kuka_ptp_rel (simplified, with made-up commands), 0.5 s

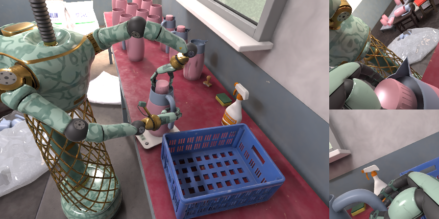R joints 61 -4 87 52 43 -10 -83, 446 207 960, -20 94 -29, 96 24 12, 16, tips 13 25 104, 18 53 105, 3 53 105. L joints 123 -1 -32 67 -154 100 -8, 359 265 1026, 0 0 -100, 92 40 0, 52, tips 13 -8 105, 17 -72 105, 3 -72 105. Torso joints 737. Camera 686 -421 1545, -31 69 -66, 89 46 6

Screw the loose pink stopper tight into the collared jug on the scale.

R: PTP_REL {A1 -0.01, A2 -0.26, A3 0.01, A4 -0.21, A5 -0.02, A6 0.10, A7 -0.03}
R: GRIP(0.7)
L: PTP_REL {A1 1.74, A2 -11.89, A3 -0.34, A4 7.25, A5 -10.00, A6 -8.97, A7 -27.95}
L: GRIP(37.5)
